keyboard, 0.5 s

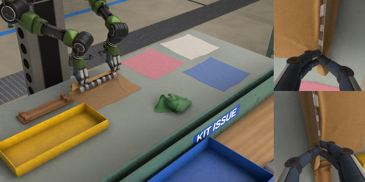R -256 866 1401, 8 99 -9, 68 -12 -73, 0, tips 0 -5 145, 12 7 146, -12 6 147. L -107 866 1540, 8 99 -8, -68 11 73, 0, tips 0 5 145, 12 -6 147, -12 -5 147. Base. Camera 1724, 1 54 84, 100 -2 0

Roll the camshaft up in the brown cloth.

R> d11 f2 s12 i1 L> d11 f2 s12 i1
